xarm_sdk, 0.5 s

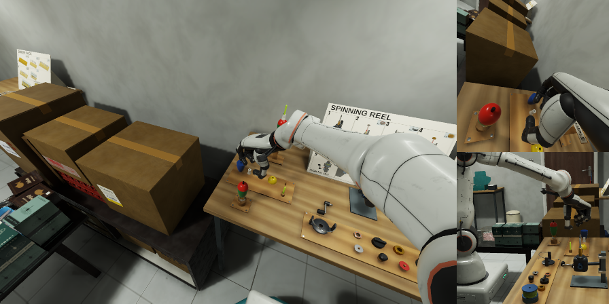R 513 303 81, 0 3 -100, 53 85 2, 22, tips 24 36 155, 24 97 156, 9 62 105, -14 57 94, -31 56 85. Camera 19 190 607, 70 29 -66, 39 -92 0
arm.set_servo_cartesian([513.2, 303.2, 81.4, 178.7, -0.8, 148.3])
arm.set_gripper_position(136)
arm.move_thumb(23.8, 36.2, 154.8)
arm.move_index(23.7, 96.9, 156.5)
arm.move_middle(8.9, 61.8, 105.3)
arm.move_ring(-14.2, 57.0, 93.5)
arm.move_little(-30.6, 55.7, 84.5)

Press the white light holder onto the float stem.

arm.set_servo_cartesian([555.4, 304.4, 56.2, 178.2, 0.1, 128.0])
arm.set_gripper_position(134)
arm.move_thumb(23.7, 36.3, 154.8)
arm.move_middle(8.9, 62.0, 104.9)
arm.move_ring(-14.2, 56.9, 93.6)
arm.move_little(-30.3, 55.7, 84.6)
